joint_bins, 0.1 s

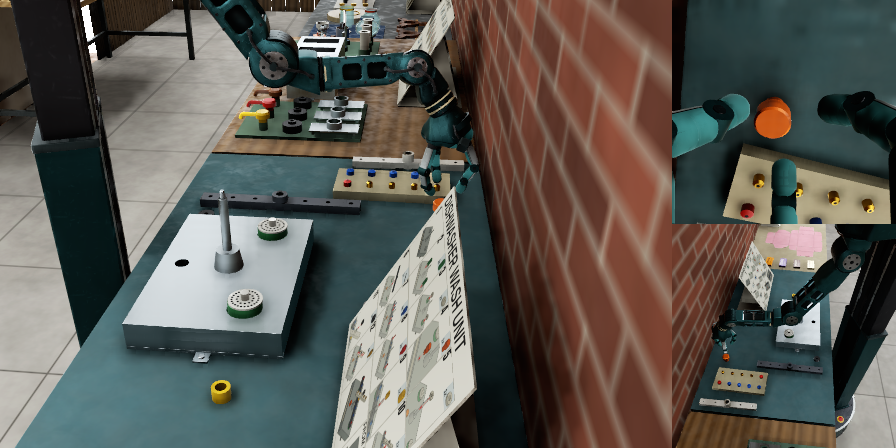R joints 13 27 66 -17 -56 -153, 576 -143 894, 0 0 -100, -82 57 0, 52, tips 0 -34 153, 30 17 153, -30 17 153. Torso joints 799. Base. Camera 26 -1292 1504, 24 84 -49, 96 -27 0

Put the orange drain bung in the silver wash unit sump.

125 129 125 127 131 130 90 128 128 128 128 128 128 128 128 128 128 128 128 128
